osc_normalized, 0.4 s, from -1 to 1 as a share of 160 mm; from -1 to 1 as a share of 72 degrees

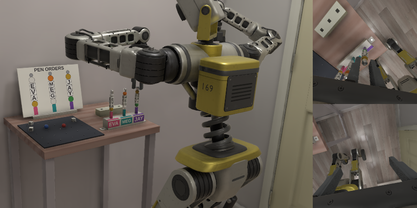R 278 -275 271, 0 0 -100, 0 -100 0, 110. L 375 32 153, 0 0 -100, -80 -60 0, 21. Base. Camera -796 860 501, 75 -60 -28, -61 -79 6

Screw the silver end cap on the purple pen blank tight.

[0.000, 0.000, 0.000, 0.000, 0.000, 0.000, -1.00, 0.000, 0.000, 0.000, 0.001, -0.001, 0.651, 0.62, 0.000, 0.000, 0.000]
